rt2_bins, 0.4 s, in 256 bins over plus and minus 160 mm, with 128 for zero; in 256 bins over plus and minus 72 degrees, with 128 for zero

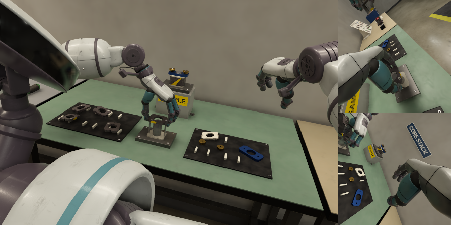R 717 -421 1143, 55 -14 -82, 66 68 32, 68, tips 21 14 153, 34 102 155, 9 102 155. L 721 -43 954, 2 2 -100, -9 100 2, 63, tips 21 -15 153, 30 -99 154, 6 -100 154. Base. Camera -98 -341 1412, 86 27 -44, 34 -94 9

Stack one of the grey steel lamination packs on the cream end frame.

0 128 128 128 128 128 128 108 128 128 128 128 128 128 128 128 128 128 128 114 128 128 128 152 128 128 128 128 128 128 128 128 128 128 128 128
